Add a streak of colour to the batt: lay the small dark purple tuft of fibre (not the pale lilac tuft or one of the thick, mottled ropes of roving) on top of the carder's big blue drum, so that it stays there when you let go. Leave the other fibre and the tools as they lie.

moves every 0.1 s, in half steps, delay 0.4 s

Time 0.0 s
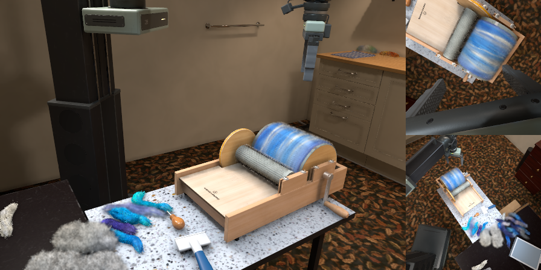C523 R577553489500600500523500597110e558486504

hold
R491500494501506498500
R481500484503514497500
R466500471504524495500
R451498461507536492500
R435498452511546489500
R422496442512554487500
R414494441513560488500
R411494442513562488500
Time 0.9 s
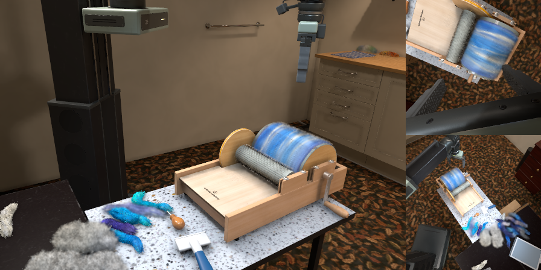C523 R572553485503600503536497593110e553486500

R412492445513560488500
R412490447516560487500
R408488450518562488500
R407488452518562488500
R408486456518560488500
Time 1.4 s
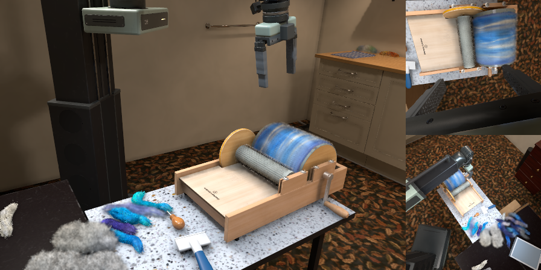C523 R550552469518598509578480560110e526486484

R409486459518560488500
R406484460519560486500
R405482463519560486500
R403482467519558484500
R404480470521558485500
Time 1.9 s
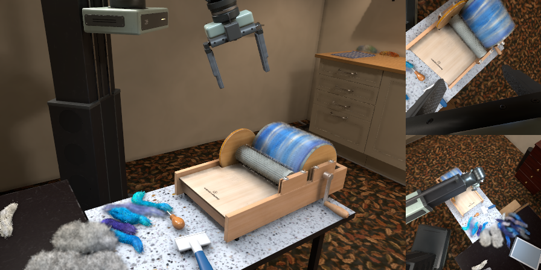C523 R523548455537592510593463497110e487486471

R404478472522558483500
R403476473522558483500
R399476476523556481500
R401476479523556481500
R400474481524556479500
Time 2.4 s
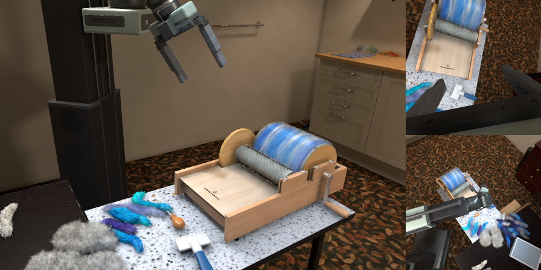C523 R499543447553585502572457446110e461486469

R398472485522556477500
R397470488523554475500
R397470493523554475500
R398470495523552475500
R401470499521548474500
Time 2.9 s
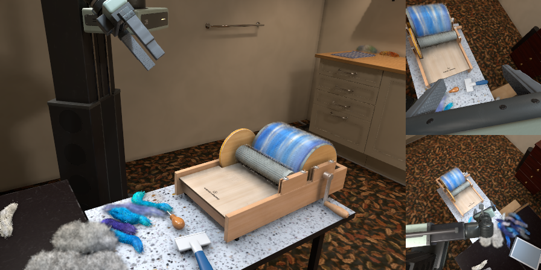C523 R471536441566574488524464410110e430486473

R413472501519542475500
R428476503515536478500
R443480503514528482500
R455486503510520487500
R473490502506512491500
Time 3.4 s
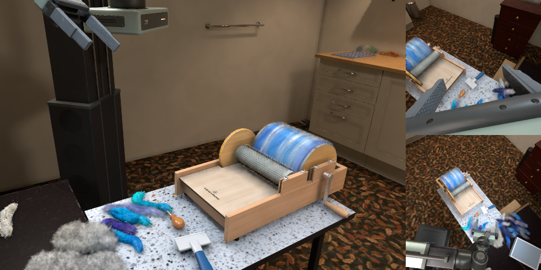C523 R444528439572562469471486405110e402486483

R489496500502506496500
hold
hold
hold
hold
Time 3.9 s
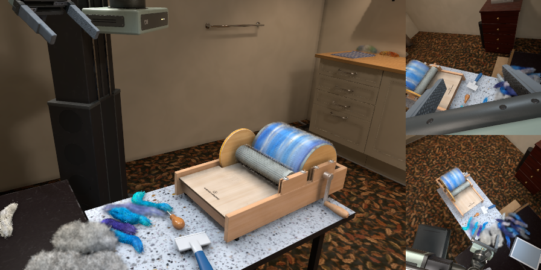C523 R431524440573556460451500413110e390486490

R502502501
R500506500e500506500
R500514500e500514500
R500522500e500522500
R500526500e500526500
R500532500e500532500
R500538500e500538500
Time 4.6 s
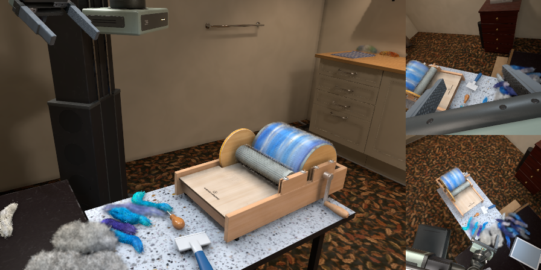C523 R431525440572556459451500413110e390487491

R500544500e503542499
R500550500e503544499
R500556500e505544498
R500556500e505544498
R500552500e503544499
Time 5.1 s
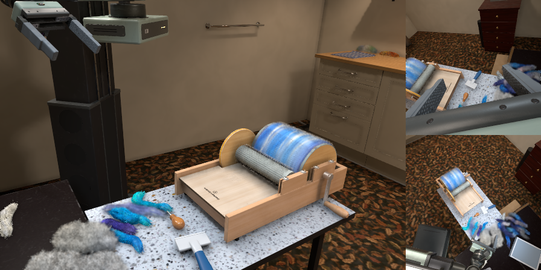C523 R431533440572556459451500413110e390495491

R500550500e503544499
R500548500e502542501
R502548501e500544500
R500550500e503544499
R500550500e501544498
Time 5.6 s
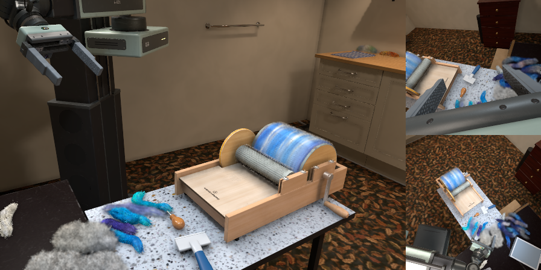C523 R431547440571557460451500413110e390507490

R500550500e501544498
R500550500e500544500
R500550500e501544498
R500548500e500544500
R500548500e500544500
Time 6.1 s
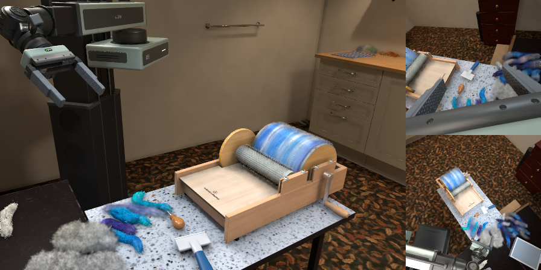C523 R431560440571557460451500413110e390520490

R500550500e500544500
R500550500e503544499
R500552500e503544499
R500548500e500544500
R500548500e500544500
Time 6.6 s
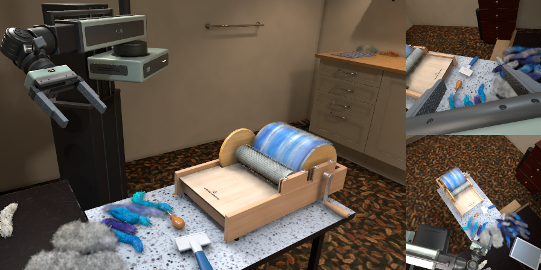C523 R431572440571557460451500413110e390532490

R500548500e500544500
R500550500e502544501
R500548500e502544501
R500550500e503544499
R500550500e502544501
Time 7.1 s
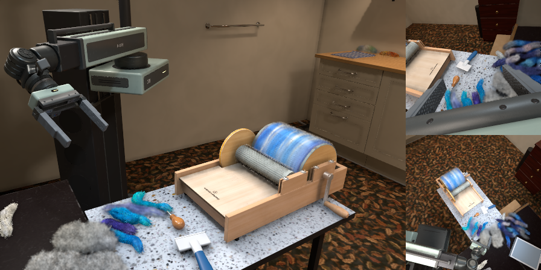C523 R431585440571557460451500413110e390545490

R500550500e503544499
R500548500e500544500
R500550500e502544501
R500550500e502544501
R502548501e502544501
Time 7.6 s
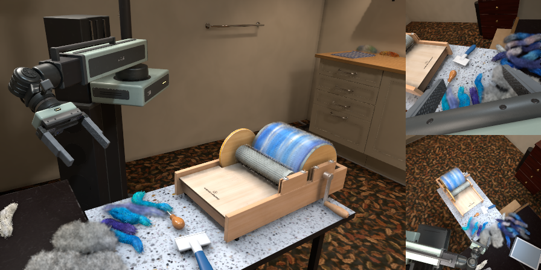C523 R431597440571557460451500413110e390557490

R500548500e500544500
R500550500e500544500
R500548500e500544500
R500544500e500544500
R500538500e497544501
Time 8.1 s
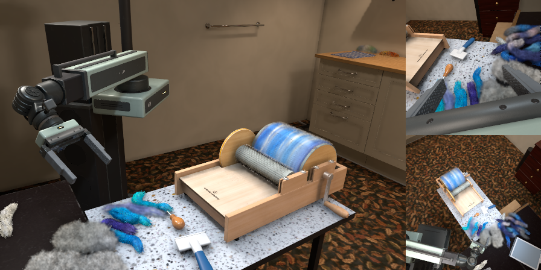C523 R431611440571557460451500413110e390572490

R500532500e497536501
R500524500e500526500
R500514500e500514500
R500508500e500508500
hold
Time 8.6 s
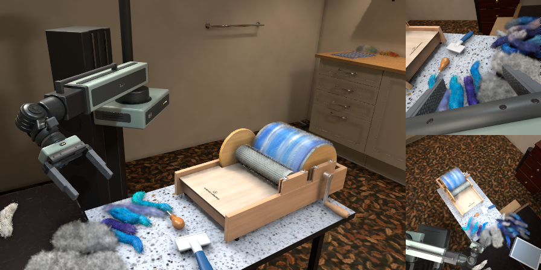C523 R431621440572556459451500413110e390582491

hold
R514502503501496503460
R527506507501494503460
R536506508501494503460
R535506510503494503460
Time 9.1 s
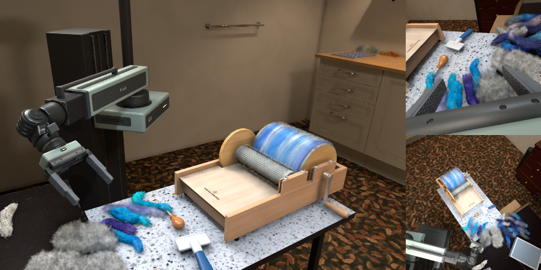C523 R431624440572556459451500413110e390586491

R531506508501494503460
R522504505501494503463
R512502503
hold
hold
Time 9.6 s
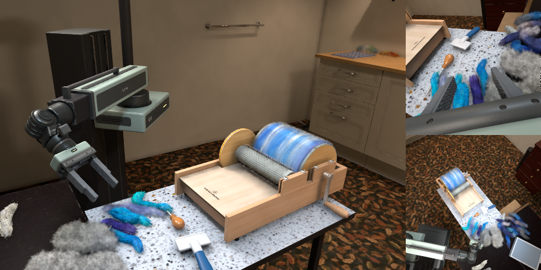C523 R439625442573558464455500411054e395586490

hold
R500504500
R500514500e500514500
R500530500e500530500
R500544500e500540500
R500554500e503544499
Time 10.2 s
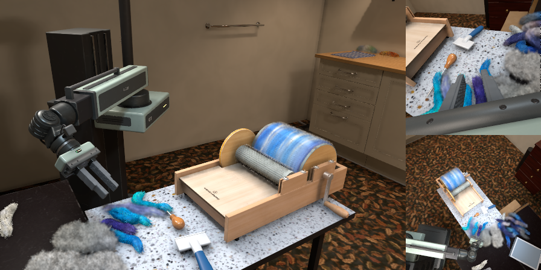C523 R441626442573559465457500410031e398586489

R500554500e503544497
R500554500e503544499
R500550500e500544500
R500550500e500544500
R500548500e500544500
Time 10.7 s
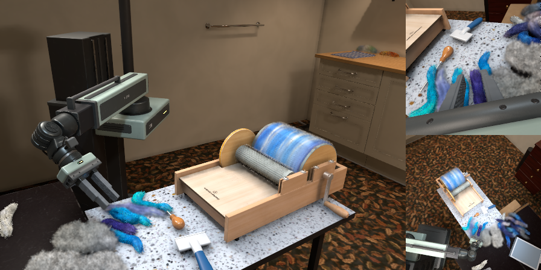C523 R441636442573560466457500410031e398595489

R500540500e497544501
R500528500e495536502
hold
hold
hold
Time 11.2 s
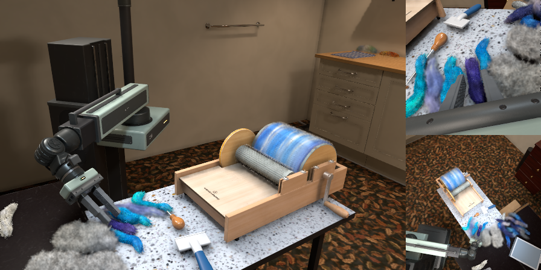C523 R441649442572560466457500410031e398607489

hold
R500500500500500500478
hold
hold
hold
R500500500500500500497
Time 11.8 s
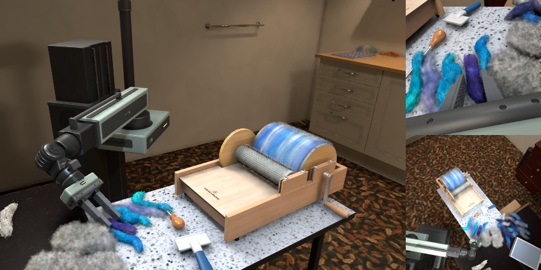C523 R441651442573559465457500410031e398612489

hold
R500500500500500500505
hold
hold
hold
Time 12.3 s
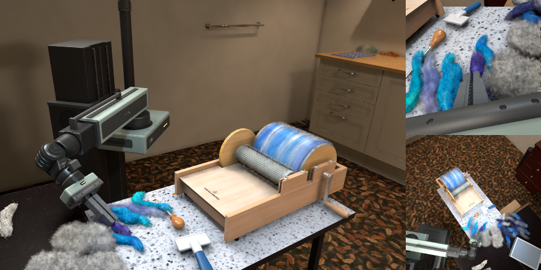C523 R441651442573559465457500410004e397612489

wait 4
R500498500
R500492500e500492500
R500482500e500482500
R500470500e500470500
R500462500e500462500
R500452500e499458502
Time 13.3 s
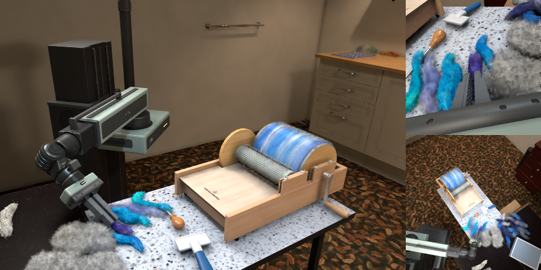C523 R441651442573559465457500410007e397611489

R500444500e497456503
R500446500e497456503
R502448501e499456502
R502450501e500458500
R500450500e499456502
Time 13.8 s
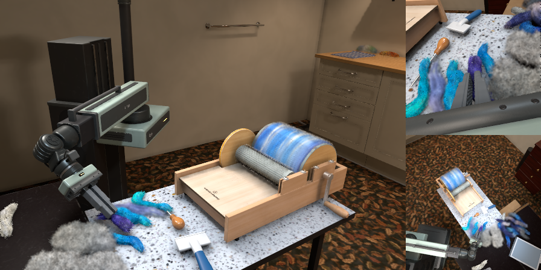C523 R441643442573558465457500410007e397604489

R500450500e498458499
R500452500e500456500
R500452500e500456500
R500450500e498456499
R500450500e500456500
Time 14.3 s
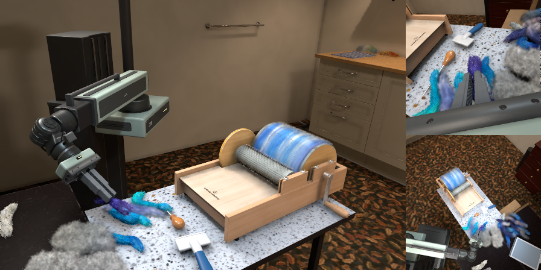C523 R441629442574557465457500410007e397591490

R500450500e500456500
R500452500e500456500
R500452500e500456500
R500450500e500456500
R500452500e500456500
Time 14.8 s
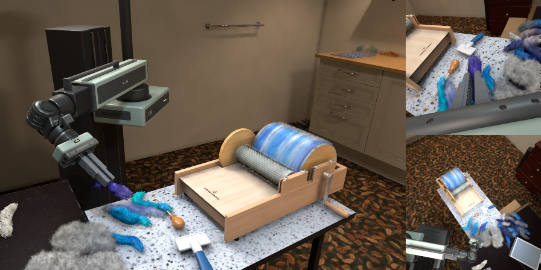C523 R441617442574557465457500410007e397579490

R500456500e503456499
R500466500e505460498
R500478500e503474499
hold
hold
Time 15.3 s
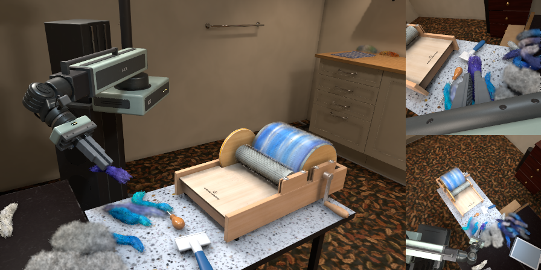C523 R441605442574558465457500410007e397566490

hold
hold
R520498499500498500500
R542498498
R568496497498496499500
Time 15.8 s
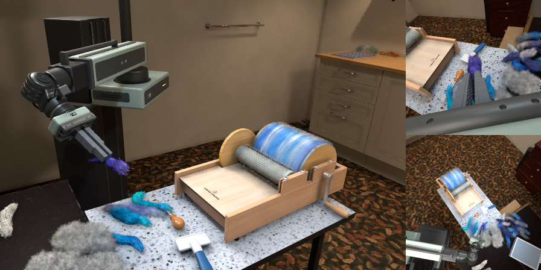C523 R441600442573559465457500410007e397560490

R584494500499494497500
R598490503500492496500
R605488506498492495500
R609486512496492494500
R608482516497492492500
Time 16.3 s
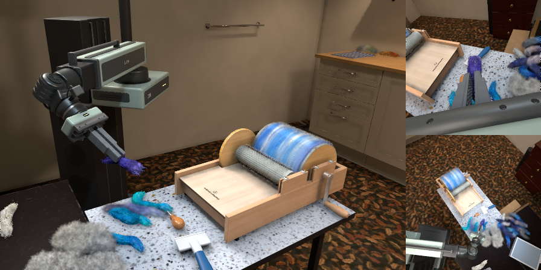C523 R455599442575558468460500408007e408560488

R606482520497492492500
R607482524497492492500
R605482528499492493500
R604486531499492493500
R604488536500492496500
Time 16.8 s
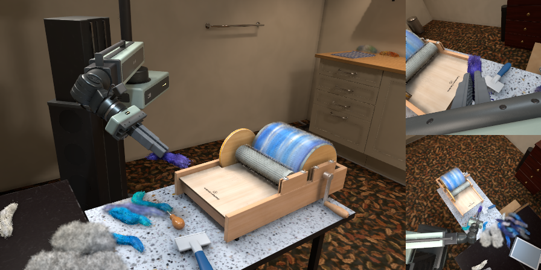C523 R481596445580554472467500406007e425560488

R603492540499492497500
R601494543499492497500
R600496547501492498500
R596498552500492500500
R595498554500492500500
